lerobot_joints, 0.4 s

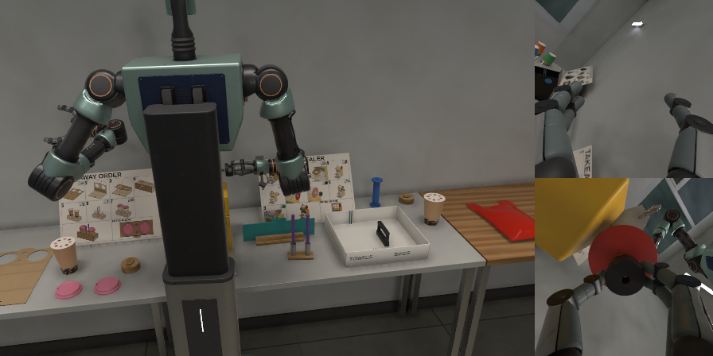R joints -5 12 86 102 -98 -149, 348 -83 1089, -13 99 1, -76 -11 64, 42, tips 0 -29 145, 12 30 146, -12 30 146. L joints -24 36 135 -65 -101 -148, 333 534 1302, 22 97 10, 66 -22 72, 115, tips 0 67 145, 12 -65 147, -12 -65 147. Torso joints 931. Base. Camera -1207 -199 1760, 91 -1 -42, -3 -100 -3
{"right_j1.pos": -5.3, "right_j2.pos": 12.1, "right_j3.pos": 86.0, "right_j4.pos": 101.6, "right_j5.pos": -98.5, "right_j6.pos": -149.1, "right_grip.pos": 33, "right_thumb_x.pos": 0.0, "right_thumb_y.pos": -29.0, "right_thumb_z.pos": 144.7, "right_index_x.pos": 11.5, "right_index_y.pos": 29.5, "right_index_z.pos": 146.3, "right_middle_x.pos": -11.5, "right_middle_y.pos": 30.0, "right_middle_z.pos": 146.2, "left_j1.pos": -24.2, "left_j2.pos": 35.7, "left_j3.pos": 135.1, "left_j4.pos": -65.3, "left_j5.pos": -100.8, "left_j6.pos": -148.5, "left_grip.pos": 91, "left_thumb_x.pos": 0.0, "left_thumb_y.pos": 66.7, "left_thumb_z.pos": 145.4, "left_index_x.pos": 11.5, "left_index_y.pos": -65.4, "left_index_z.pos": 146.7, "left_middle_x.pos": -11.5, "left_middle_y.pos": -64.8, "left_middle_z.pos": 146.6, "t1.pos": 930.8, "forward.pos": 0.0, "left.pos": 0.0, "turn_left.pos": 0.0}

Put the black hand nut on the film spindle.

{"right_j1.pos": -5.6, "right_j2.pos": 10.5, "right_j3.pos": 86.7, "right_j4.pos": 100.0, "right_j5.pos": -98.2, "right_j6.pos": -148.7, "right_grip.pos": 22, "right_thumb_x.pos": 0.0, "right_thumb_y.pos": 1.4, "right_thumb_z.pos": 132.0, "right_index_x.pos": 11.5, "right_index_y.pos": 4.5, "right_index_z.pos": 138.4, "right_middle_x.pos": -11.5, "right_middle_y.pos": 5.0, "right_middle_z.pos": 138.2, "left_j1.pos": -24.2, "left_j2.pos": 35.7, "left_j3.pos": 135.1, "left_j4.pos": -65.3, "left_j5.pos": -100.8, "left_j6.pos": -148.5, "left_grip.pos": 91, "left_thumb_x.pos": 0.0, "left_thumb_y.pos": 66.3, "left_thumb_z.pos": 145.3, "left_index_x.pos": 11.5, "left_index_y.pos": -65.4, "left_index_z.pos": 146.5, "left_middle_x.pos": -11.5, "left_middle_y.pos": -65.1, "left_middle_z.pos": 146.5, "t1.pos": 930.8, "forward.pos": 0.0, "left.pos": 0.1, "turn_left.pos": 0.0}
